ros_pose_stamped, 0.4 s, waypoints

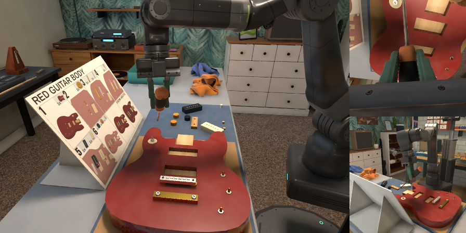R 567 310 208, -11 18 -98, -84 -54 0, 27. Camera 307 824 471, 34 -82 -47, -92 -39 0
pose: {position: {x: 0.5668, y: 0.3099, z: 0.2084}, orientation: {x: -0.872, y: 0.478, z: 0.091, w: 0.052}}
gripper: {position: 0.0268}

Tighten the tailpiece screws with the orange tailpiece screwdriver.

pose: {position: {x: 0.5192, y: 0.4161, z: 0.2309}, orientation: {x: -0.846, y: 0.427, z: 0.285, w: 0.144}}
gripper: {position: 0.0000}
